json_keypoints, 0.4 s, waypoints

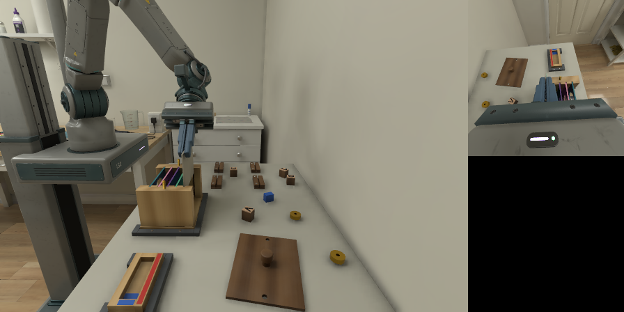R 458 -325 170, 1 -77 -64, -100 -1 0, 2. Base. Camera 564 -781 316, -1 95 -32, 100 1 1
{"arm": {"points": [456.3, -233.1, 247.0, 468.6, -325.1, 170.1, 446.9, -325.4, 170.1]}, "base": [0.0, 0.0, 0.000]}

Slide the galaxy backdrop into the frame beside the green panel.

{"arm": {"points": [456.4, -233.0, 199.2, 467.9, -325.0, 122.3, 447.9, -325.3, 122.3]}, "base": [-0.1, 0.0, 0.000]}
